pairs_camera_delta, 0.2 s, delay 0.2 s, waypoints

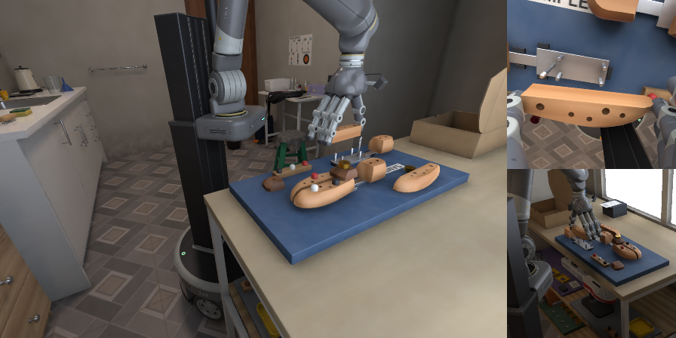R 261 -115 707, 2 91 42, -83 26 -50, 149, tips 0 -88 177, 30 95 176, 0 85 179, -30 95 176. Base. Camera 343, -5 -90 -43

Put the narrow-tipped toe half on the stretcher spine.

position x=-1 y=+22 z=+11 rotation rx=+0.1 ry=+2.2 rz=+1.1 grip=-15 thumb thumb_x=+0 thumb_y=+14 thumb_z=+5 index index_x=+0 index_y=+0 index_z=+0 middle middle_x=+0 middle_y=-28 middle_z=+6 ring ring_x=+0 ring_y=+0 ring_z=+0 | base forward=+0 left=+0 turn_left=+0.0
